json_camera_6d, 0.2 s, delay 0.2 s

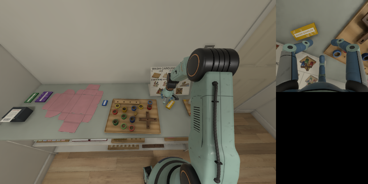R 245 73 822, 1 67 74, -100 2 -1, 57, tips 0 -36 147, 32 18 147, -32 19 147. Base. Head -8 48. Camera 766, 0 -67 -74
{"arm": {"position": [0.245, 0.073, 0.822], "rotation": [0.018, 0.741, -0.672, -1.000, 0.019, -0.006], "gripper": 0.057, "thumb": [0.000, -0.036, 0.147], "index": [0.032, 0.018, 0.147], "middle": [-0.032, 0.019, 0.147]}, "base": [0.000, 0.000, 0.000], "head": [-0.132, 0.832]}

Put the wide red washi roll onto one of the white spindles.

{"arm": {"position": [0.148, 0.097, 0.830], "rotation": [-0.073, 0.734, -0.676, -0.997, -0.052, 0.051], "gripper": 0.058, "thumb": [0.000, -0.037, 0.146], "index": [0.033, 0.019, 0.147], "middle": [-0.032, 0.019, 0.146]}, "base": [0.000, 0.000, 0.000], "head": [-0.132, 0.832]}
